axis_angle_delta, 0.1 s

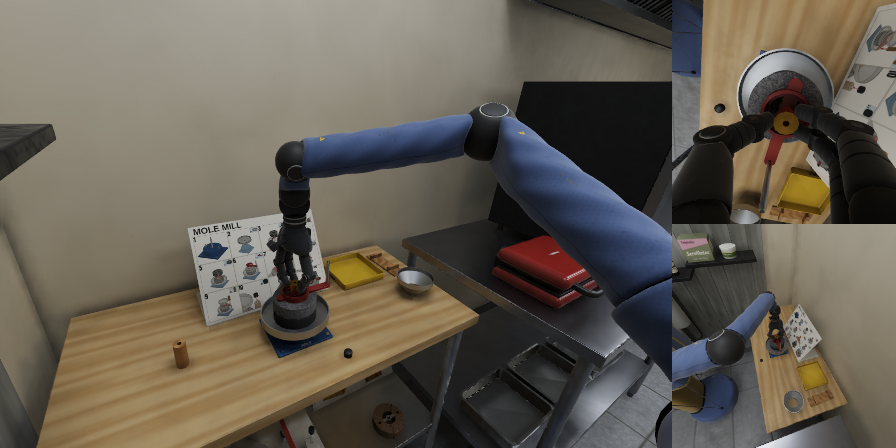R 828 -14 170, 0 -1 -100, 97 23 0, 25, tips 0 -24 177, 15 23 177, -15 24 178. Base. Camera 146 287 666, 78 -49 -39, -51 -86 5

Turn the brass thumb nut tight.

position: 0.1 -0.1 0.2; rotation: 0.00 0.00 1.00 18.5; gripper: 2.9; thumb: 0.0 -0.3 0.0; index: 0.0 0.3 0.0; middle: 0.0 0.3 0.0
base: 0.0 0.0 0.0
